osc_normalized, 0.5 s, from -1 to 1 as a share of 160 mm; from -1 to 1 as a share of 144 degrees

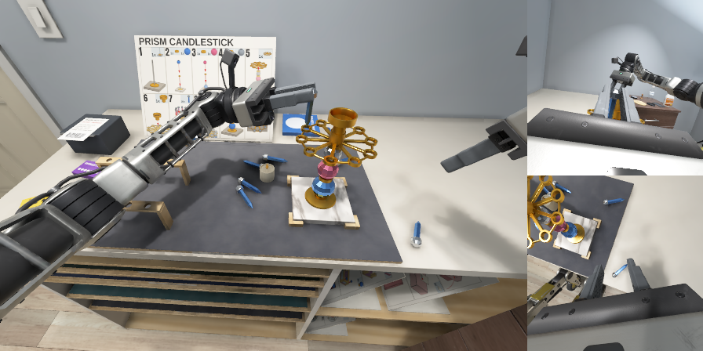R 408 -296 190, 36 23 -90, 52 -85 0, 42. L 497 -50 254, -24 -92 31, -97 26 0, 18. Base. Head 3 44. Camera 122 5 411, 72 4 -69, 6 -100 0

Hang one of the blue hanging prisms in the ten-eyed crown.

[0.000, 0.000, 0.000, 0.000, 0.000, 0.000, 0.24, 0.000, 0.002, -0.267, 0.000, 0.000, 0.000, 0.83, 0.000, 0.000, 0.000, 0.000, 0.000]
